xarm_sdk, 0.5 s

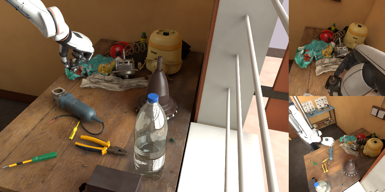R 575 50 981, -23 27 -93, 77 63 -1, 15, tips 21 41 177, 21 92 178, 10 64 90, -14 61 79, -31 59 72. Base. Camera 711 -999 1511, 14 81 -56, 99 -15 3
arm.set_servo_cartesian([575.2, 50.2, 981.5, -179.7, -20.9, 129.2])
arm.set_gripper_position(96)
arm.move_thumb(20.9, 41.0, 176.8)
arm.move_index(21.3, 91.8, 178.1)
arm.move_middle(9.7, 63.6, 89.5)
arm.move_ring(-14.1, 61.2, 79.5)
arm.move_little(-31.2, 59.1, 72.3)
base.move(0.0, 0.0, 0.0)

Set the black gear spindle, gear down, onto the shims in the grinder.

arm.set_servo_cartesian([539.4, 31.6, 910.3, -179.0, -39.3, 133.5])
arm.set_gripper_position(1)
arm.move_thumb(22.7, 60.5, 171.7)
arm.move_index(23.6, 73.6, 173.2)
arm.move_middle(9.5, 63.7, 90.0)
arm.move_ring(-14.2, 61.6, 79.0)
arm.move_little(-30.7, 59.1, 72.4)
base.move(0.1, 0.1, 0.0)
